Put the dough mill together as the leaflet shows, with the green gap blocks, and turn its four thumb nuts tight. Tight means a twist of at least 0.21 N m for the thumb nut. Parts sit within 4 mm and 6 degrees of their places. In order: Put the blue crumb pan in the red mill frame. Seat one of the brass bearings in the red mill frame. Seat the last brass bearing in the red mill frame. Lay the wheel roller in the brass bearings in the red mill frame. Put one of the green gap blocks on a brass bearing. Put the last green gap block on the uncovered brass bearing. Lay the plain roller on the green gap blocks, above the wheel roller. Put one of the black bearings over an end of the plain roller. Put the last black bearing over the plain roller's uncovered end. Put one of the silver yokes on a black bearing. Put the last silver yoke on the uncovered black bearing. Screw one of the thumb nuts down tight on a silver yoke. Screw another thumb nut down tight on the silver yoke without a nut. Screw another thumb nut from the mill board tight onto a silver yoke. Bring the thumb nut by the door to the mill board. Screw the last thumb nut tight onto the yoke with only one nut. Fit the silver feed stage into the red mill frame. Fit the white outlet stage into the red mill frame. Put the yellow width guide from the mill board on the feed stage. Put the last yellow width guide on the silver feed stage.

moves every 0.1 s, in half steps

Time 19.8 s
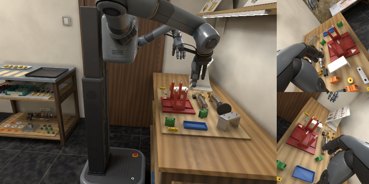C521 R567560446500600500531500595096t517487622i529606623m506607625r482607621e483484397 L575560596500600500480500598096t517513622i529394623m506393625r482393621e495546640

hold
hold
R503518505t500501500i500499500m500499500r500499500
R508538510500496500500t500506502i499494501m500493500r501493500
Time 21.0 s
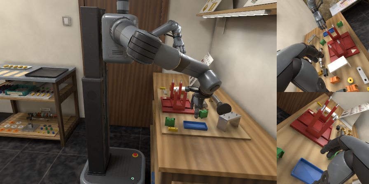C521 R578607458499600501514500599074t517502624i528592625m506594625r483594621e507519396 L575560596500600500480500598096t517513622i529394623m506393625r482393621e495546640

R518576519498492498500t500517500i499490500m500495500
R511550513t500495499i500503500m500501500
R505524507498498498500
hold
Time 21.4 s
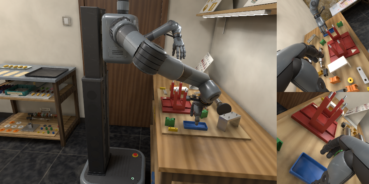C521 R581617460500600500511500599074t517502624i528592625m506593625r483594621e512527399 L575560596500600500480500598096t517513622i529394623m506393625r482393621e495546640

hold
hold
R501510496t500504500i500499500m500497500r500497500
R499524494t500506500i500497500m500495500r500495500
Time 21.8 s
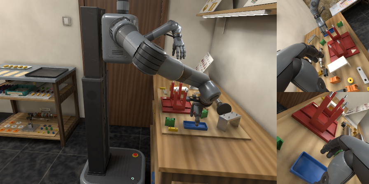C521 R581618460500600500511500599075t517502623i528593625m506592625r483593621e512528399 L575560596500600500480500598096t517513622i529394623m506393625r482393621e495546640

R499530496t500506500i500497500m500495500
R501528496t500506500i500496500m500495500r500495500
R500520498t500505500i500496500m500495500r500495500
R500512500t500505500m500495500r500495500
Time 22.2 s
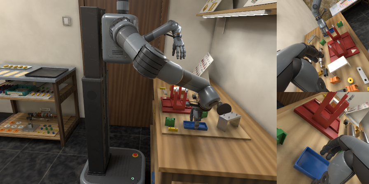C521 R581623459500600500511500599062t517509623i527588625m506586625r484586621e513531401 L575560596500600500480500598096t517513622i529394623m506393625r482393621e495546640

R500506502t500505500i500496500m500495500r500495500
Rt500504500i500496500m500495500r500495500
Rt500504500i500496500m500499500r500495500
Rt500499500i500496500r500495500
Ri500496500m500501500r500501500
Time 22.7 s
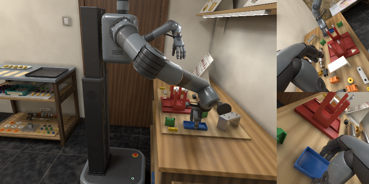C521 R581624459501600500511500599056t517511623i527583625m506583625r484581621e513531401 L575560596500600500480500598096t517513622i529394623m506393625r482393621e495546640

Ri500496500r500501500
Rt500503500i500500499m500499500r500499500
Rt500509500i500498500m500497500r500499500
R500496500t500514499i500495499m500496499r500498500
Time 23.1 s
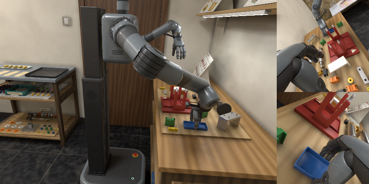C521 R581624459500600500511500599056t517510623i527582625m506583625r484582621e513531401 L575560596500600500480500598096t517513622i529394623m506393625r482393621e495546640

R500488500t500514499i500493500m500496499
R500474500t500514499i499492499m500495499r500498500
R502462502500498500500t501514499
R506442510500492500500
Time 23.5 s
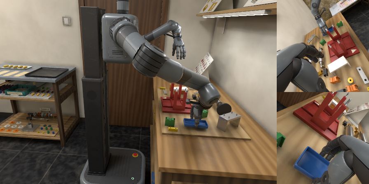C521 R581619459500600499511500599053t517512624i527581624m506582624r484582621e512529400 L575560596500600500480500598096t517513622i529394623m506393625r482393621e495546640

R515426524500486500500
R529430544500474500500
R543442565500460500500e570504536
R551446581500450502500
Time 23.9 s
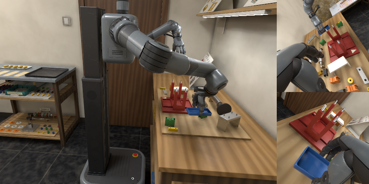C521 R586605468501600500491500600053t517512624i527581624m506582624r484582621e520527403 L575560596500600500480500598096t517513622i529394623m506393625r482393621e495546640

R555444591500444502500
R550444594500442500500
R541442591500440500500
R519442586498440500500
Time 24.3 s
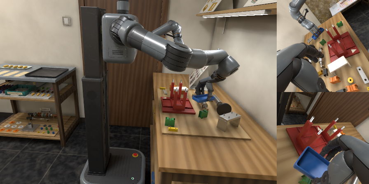C521 R597593487500600500450500587053t517512624i527581624m506582624r484582621e541529421 L575560596500600500480500598096t517513622i529394623m506393625r482393621e495546640

R495442583498442500500e557478575
R470444575500442500500e543476561
R451442571500442500500e530478548
R431444566500442500500e522482538
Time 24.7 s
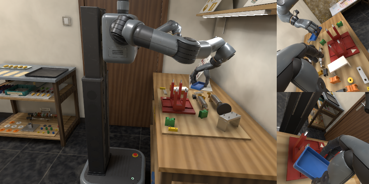C521 R593581504500600500418500557053t517512624i527581624m506582624r484582621e551525435 L575560596500600500480500598096t517513622i529394623m506393625r482393621e495546640

R418446563498442500500e519480533
R417454557498446500500
R427466551500452500500
R442498540500462500500
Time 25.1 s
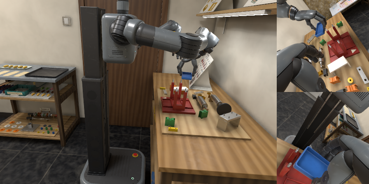C521 R576571517501600500402501520053t517512624i527581624m506582624r484582621e555521442 L575560596500600500480500598096t517513622i529394623m506393625r482393621e495546640

R456534529500472502500
R475574519500484502500
R488602509502492502500e494542517
R495616503e491544514
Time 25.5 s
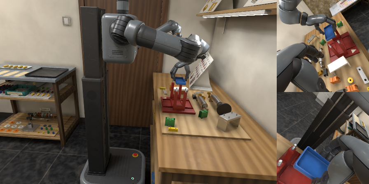C521 R570585521500600500400500506053t517512624i527581624m506582624r484582621e555528447 L575560596500600500480500598096t517513622i529394623m506393625r482393621e495546640

R500620500
R500614500
R500600500500500498500t502514499r500497499
R500574500
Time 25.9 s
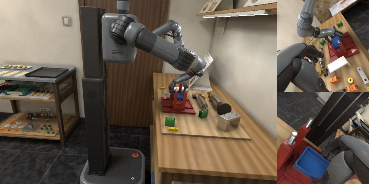C521 R569609521499600500400499506053t517512624i527581624m506582624r484581621e552538452 L575560596500600500480500598096t517513622i529394623m506393625r482393621e495546640

R500548498
R500524498
hold
hold
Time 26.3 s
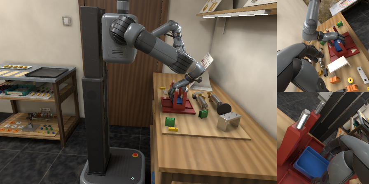C521 R569616521500600500400500505053t518512624i527581624m506582624r484581620e551541453 L575560596500600500480500598096t517513622i529394623m506393625r482393621e495546640

hold
R500500498500498498500
R498502498503496497500
R498506498
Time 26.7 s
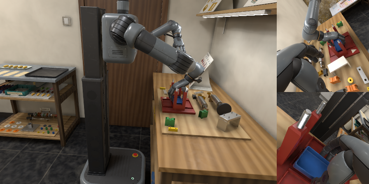C521 R569616521501600501400501504053t518512624i527581624m506582624r484581620e551541453 L575560596500600500480500598096t517513622i529394623m506393625r482393621e495546640

R498510498
R500514498
R500512500
R500506500
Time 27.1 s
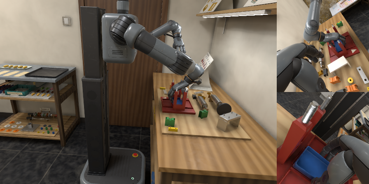C521 R569619521501600501400501504053t518512624i527581624m506582624r484581620e550542453 L575560596500600500480500598096t517513622i529394623m506393625r482393621e495546640

R500502500
hold
hold
Rt500511499i500495500m500497500r500499500 L505504497500492500500t500498501i500502501m500503500r500503500
R500496500t500504500i500498500m500499500 L510510492500482500500t500492502i499508501m500508500r501508500
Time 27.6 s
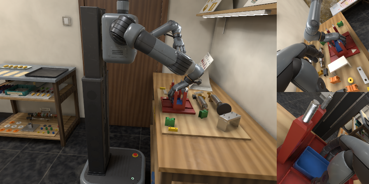C521 R569619521501600501400501504054t518512624i527582624m506582624r484581620e550542453 L576561596500600500477500597096t517512622i529394624m506394625r482394621e495546640

Rt500499500i500501500m500501500r500501500 L516520485498470500500t500489501i499511501m500512500r501512500
R500494500t500499500i500501500m500501500 L523528481498460500500t500489501i499512500m500512500r501512500
R498480500t500498500i500502500m500502500r500502500e506486493 L530536476500450500500t500488500i499512500m500512500r501512500
R500460500t500498500i500502500m500503500r500503500e509476488 L532540475500442498500t500488500i499512500m500512500r501512500
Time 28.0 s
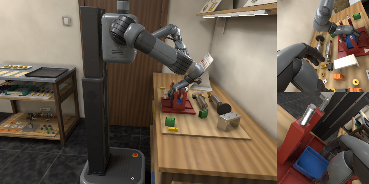C521 R569617521501600501400501504057t518510624i527583625m506583625r484582621e551541452 L580566592499600500451500587074t517499624i528409625m506408625r483408621e492548639

R500432500t500494500i501505500m500506500r499507500 L535540473500438498500t500488500i499512500m500512500r501512500
R498406500t500493500i501506500m500506500r499508500 L535540473500438498500t500488500i499510500m500511500r501511500e497522487
R500390492500506500500 L535540471500440498500t500496500i500502500m500501500r500505500e504528481
R500388482500516500500t499498500 L535540471498440498500t500487498i499507499m500503499r500504500e512534476
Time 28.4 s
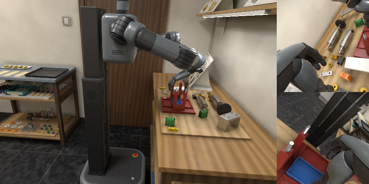C521 R569598520502600502400502505070t517503624i527589625m506590625r484590621e553533447 L588575586499600500418499557048t517486624i526422625m506421625r485422621e492552636

R502408466500530502500 L535540471500440498500t500499500i500502500m500503500e519538471
R503436449500542502500 L535542473500438498500t500496500i500504500m500503500
R506462438500554502500 L537540472500438498500t501486498i499509499m500507499
R505480431502560502500 L537542472500438498500t500501500i500499500m500501500
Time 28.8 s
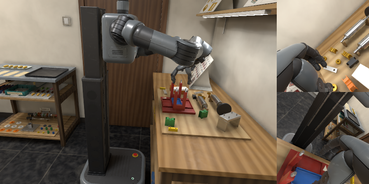C521 R570583511503600501406502534071t517503624i528590625m506590625r483590621e548527431 L595583580499600499401500515037t517478623i526427624m506424624r485423621e497561629

R505488431502560502500 L537542474500438498500
R505488431500560502500e439478416 L535542473500438500500
R503488431500562502500e434472421 L535540473500440500500
R505488431502562502500e429470426 L535540473502440500500
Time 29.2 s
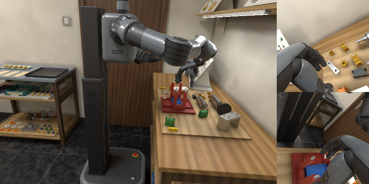C521 R571580496502600500431502572071t517503624i528590625m506590625r483590621e535523413 L603592574500600499404499471042t517482623i526424625m506424624r485424621e507569616

R503488431502560502500 L535542473502438500500
R505486431500560500500 L537542474502438498500
R505488431500560500500 L537540474500440498500
R505488433502560500500 L534540475500440500500
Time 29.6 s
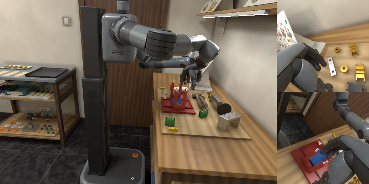C521 R572578481501600499470501595071t517503624i528590625m506590625r483590621e519515400 L611601568500600499427500432042t517482623i526424625m506424624r485424621e518574600

R505488433502560502500 L534542475500440500500
R505488433502560502500 L535540473500440500500
R504488437502554500500 L535540473500438500500
R504490448500546500500 L534540475500440500500
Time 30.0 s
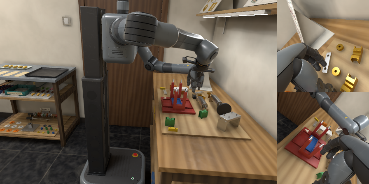C521 R573575467500600500513500599071t517503624i528590625m506590625r483590621e502504394 L618609562500600499464499407042t517483623i526424625m506424624r485424621e530572581

R503492462500534500500 L532536477500446500500
R501494476500522500500 L527532480500452500500
R501498488500510500500 L520524486500464500500
L510514490500478498500
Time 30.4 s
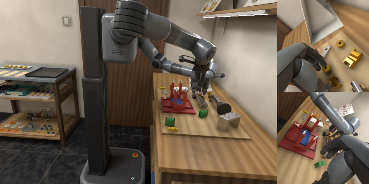C521 R573574461500600500531500595071t517503624i528590625m506590625r483590621e496499394 L624616557500600500499500400042t517483623i526424625m506424624r485424621e540564567

L505506497500490498500
hold
L500500502
hold
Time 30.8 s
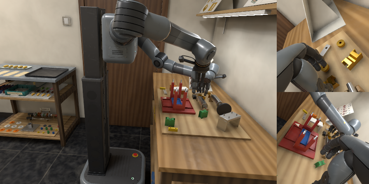C521 R573574461500600500531500595071t517503624i528590625m506590625r483590621e496499394 L625617557501600500503500400042t517483623i526424625m506424624r485424621e542562565

L500500500t500498500i500502500m500502500r500503500
L499500494t500496500i500505500m500505500r500505500
L499500487t500496500
L499500485t500493500m500501500
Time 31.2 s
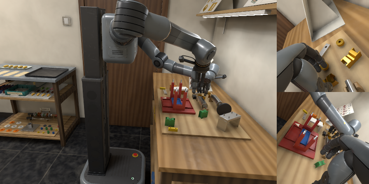C521 R573574461500600500531500595071t517503624i528590625m506590625r483590621e496499394 L625617555500600500503500400034t517479623i526428625m506428624r485428621e542562564

L501502488t500499500m500501500
L500510492t500495500i500503500m500502500
L501518496t500501500i500500501m500501500
L500524500i500499500
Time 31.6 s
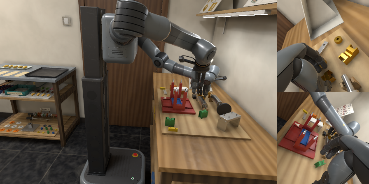C521 R573574461500600500531500595071t517503624i528590625m506590625r483590621e496499394 L625620554500600500503500400030t517476623i526429625m506429624r485428621e542561562

L500524500i500499500
L500518500
L500510500t500501500
hold
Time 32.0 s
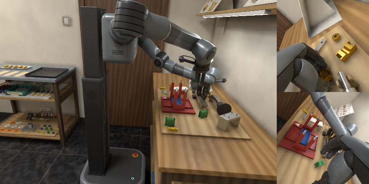C521 R573574461500600500531500595071t517503624i528590625m506590625r483590621e496499394 L625623554500600500503500400032t517478623i526429625m506429624r485428621e543561561

hold
hold
Lt500495500i500505500m500505500r500505500
hold
Li499505500m500505500r500505500
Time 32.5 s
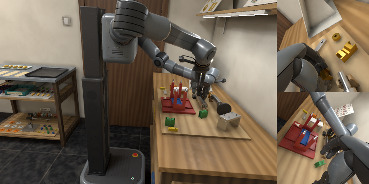C521 R573574461500600500531500595071t517503624i528590625m506590625r483590621e496499394 L625623554501600500503500400025t517474623i525433625m506433625r486433621e542561561

Lt500496500i499506500m500505500r500505500
Lt500497500i499506500m500505500r500505500
Lt500496500i499506500m500502500r500505500
Lt500495499i500503499r500505500
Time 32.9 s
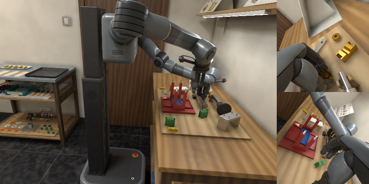C521 R573574461500600500531500595071t517503624i528590625m506590625r483590621e496499394 L625623554501600500503500400020t517473624i525437626m506436625r486437622e543561561

Lt501489497i500505498m500501499r500502499
Lt501484495i499508497m500503498r500503499
hold
L500500500t501484496i499510497m500505499r500502499
hold
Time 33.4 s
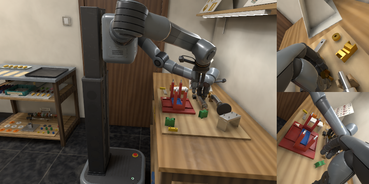C521 R573574461500600500531500595071t517503624i528590625m506590625r483590621e496499394 L625623554500600500503500400018t517471623i525437625m506437625r486437621e543561561

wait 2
L500496500
L500488500
L500474502
L500464502500504500500e498506518
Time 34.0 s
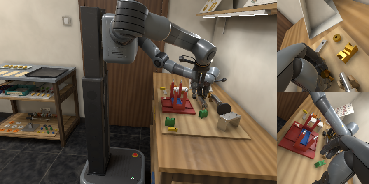C521 R573574461500600500531500595071t517503624i528590625m506590625r483590621e496499394 L625621554500600500503500400018t517471624i525437625m506437625r486437621e542561562

L493456503500514500500
L485456505500526500500
L473462510500540500500
L464470512502552500500
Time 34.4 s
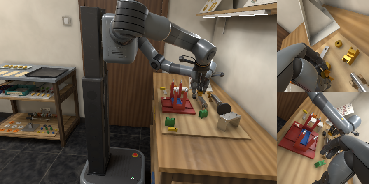C521 R573574461500600500531500595071t517503624i528590625m506590625r483590621e496499394 L622612555501600500485500401018t517471624i525437625m506437625r486437621e537568571

L458472513502558500500
L459472511500560502500e445530580
L459472511500562500500
L458472511500560500500
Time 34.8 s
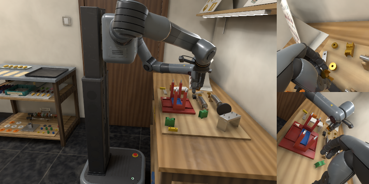C521 R573574461500600500531500595071t517503624i528590625m506590625r483590621e496499394 L613606558501600500444500417018t517471624i525437625m506437625r486437621e524575587

L458472511500560500500
L458472511500560500500
L458472511502560502500e454490578
L460472511500560502500e456482576
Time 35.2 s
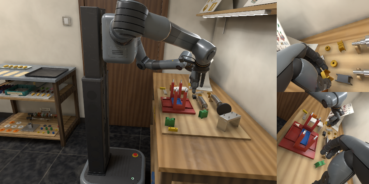C521 R573574461500600500531500595071t517503624i528590625m506590625r483590621e496499394 L604601560501600500413501450018t517471624i525437625m506437625r486437621e513575603

L461472510500560500500e455478572
L460472505500558500500e458474566
L461470501500558502500
L464470498500560502500
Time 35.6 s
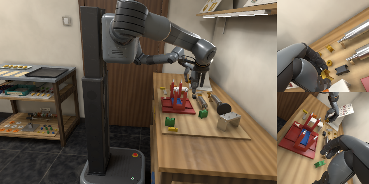C521 R573574461500600500531500595071t517503624i528590625m506590625r483590621e496499394 L595595562500600500400500492018t517471624i525437625m506437625r486437621e504570618

L465472492500560500500
L466472488500560500500
L467470482500560502500
L468470478500558502500
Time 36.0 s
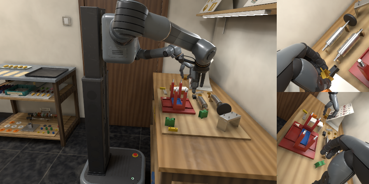C521 R573574461500600500531500595071t517503624i528590625m506590625r483590621e496499394 L588589560501600501407500537018t517471624i525437625m506437625r486437621e500562628

L468472476498558502500
L469472474498560502500
L471470473500560500500
L471470475500558500500
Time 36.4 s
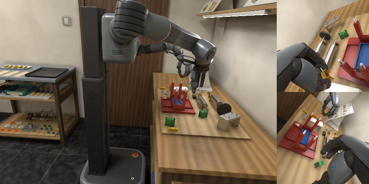C521 R573574461500600500531500595071t517503624i528590625m506590625r483590621e496499394 L581583554501600500432500573018t517471624i525437625m506437625r486437621e502553634

L469470474500558502500
L471470473500558502500
L471470473500560502500
L471470475500558502500
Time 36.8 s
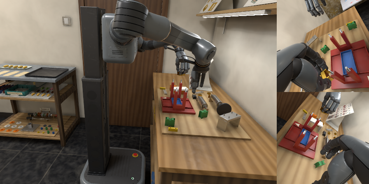C521 R573574461500600500531500595071t517503624i528590625m506590625r483590621e496499394 L574577548501600500470500595018t517471624i525437625m506437625r486437621e509548636

L472474477500554502500
L476482478500550502500
L483504484500538502500
L490528490500524502500
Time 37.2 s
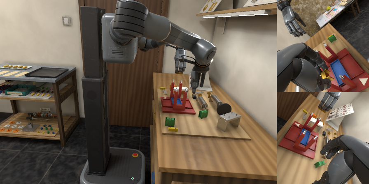C521 R573574461500600500531500595071t517503624i528590625m506590625r483590621e496499394 L569575544501600500506500600018t517471624i525437625m506437625r486437621e516546634

L495538495500512500500
L498534500
L500520502
L500506500
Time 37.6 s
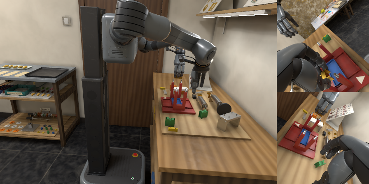C521 R573574461500600500531500595071t517503624i528590625m506590625r483590621e496499394 L568582543501600500511500599018t517471624i525437625m506437625r486437621e516548633

hold
hold
L497500497500498498500
L493504494499498496500
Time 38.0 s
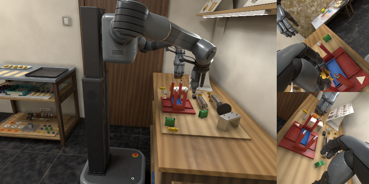C521 R573574461500600500531500595071t517503624i528590625m506590625r483590621e496499394 L567582543501600500510500599018t517471624i525437625m506437625r486437621e515549633

L495516497499498496500
L498528500
L500532500
L500532502
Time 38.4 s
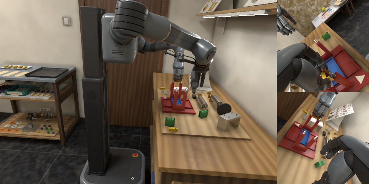C521 R573574461500600500531500595071t517503624i528590625m506590625r483590621e496499394 L567588542503600499510500600018t517471624i525437625m506437625r486437621e513550633

L500532502
L500532500
L500542500
L500554500
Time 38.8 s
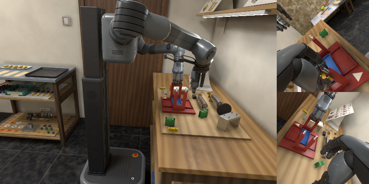C521 R573574461500600500531500595071t517503624i528590625m506590625r483590621e496499394 L567596542503600499510500599018t517471624i525437625m506437625r486437621e511552632

L500560500
L500556500
L500544502
L500530502
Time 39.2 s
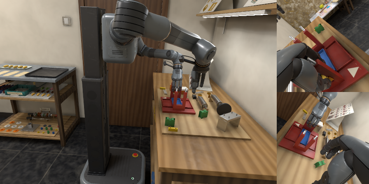C521 R573574461500600500531500595071t517503624i528590625m506590625r483590621e496499394 L567607542503600499510500599018t517471624i525437625m506437625r486437621e509556630

L500514500
hold
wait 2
Lt500492498i500505499m500502499r500501500
Lt500499500i500501500m500501500r500501500
